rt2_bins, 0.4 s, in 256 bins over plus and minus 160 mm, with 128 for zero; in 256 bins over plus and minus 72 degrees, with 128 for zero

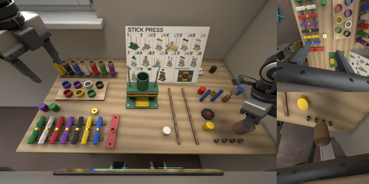R 242 -385 156, -35 -21 -91, 50 -87 1, 42. L 350 261 310, 0 0 -100, 94 -34 0, 69. Base. Head 0 55. Camera 112 0 535, 57 0 -82, 0 -100 0

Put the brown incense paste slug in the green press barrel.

0 143 200 150 128 128 128 165 128 128 128 128 128 128 94 128 128 128 128 128
